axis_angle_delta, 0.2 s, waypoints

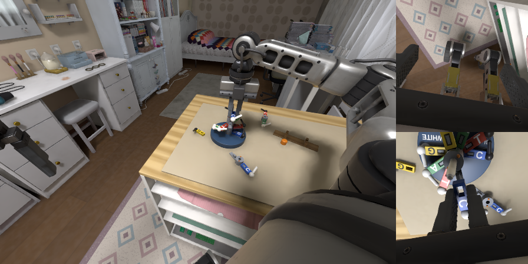R 395 -397 150, 0 0 -100, -72 -69 0, 14. L 378 142 228, 0 0 -100, 0 -100 0, 110. Base. Head -34 41. Camera 110 -47 442, 62 -43 -66, -57 -82 0

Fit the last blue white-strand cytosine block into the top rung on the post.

right position: 0.2 0.2 0.0; rotation: 0.00 0.12 0.99 0.5; gripper: 0.9
left position: 0.0 0.0 0.0
head: 0.1 0.0
